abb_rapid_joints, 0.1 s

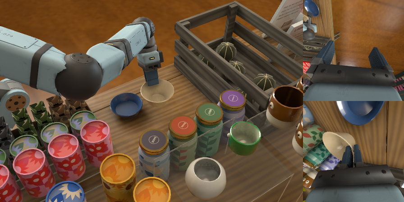R joints 71 47 -93 87 62 -95 55, 616 -414 99, -8 -44 -89, 18 88 -45, 8. L joints 110 11 -86 92 -70 97 -97, 510 -46 499, 0 0 -100, 0 100 0, 94. Torso joints 249. Camera 201 -1112 842, 35 60 -72, 85 -52 -2
T_ROB_R: MoveAbsJ [70.9,47.1,-92.5,87.0,61.6,-94.6,55.4], vmax, fine, tool0;
T_ROB_R: g_MoveTo 7.6;
T_ROB_L: MoveAbsJ [110.1,11.0,-86.3,91.9,-69.9,96.6,-97.3], vmax, fine, tool0;
T_ROB_L: g_MoveTo 94.0;
Set_torso [249.3];

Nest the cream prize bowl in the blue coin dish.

T_ROB_R: MoveAbsJ [69.5,47.7,-91.7,92.5,64.0,-98.3,65.6], vmax, fine, tool0;
T_ROB_R: g_MoveTo 0.0;
T_ROB_L: MoveAbsJ [110.0,11.0,-86.3,91.9,-70.0,96.6,-97.3], vmax, fine, tool0;
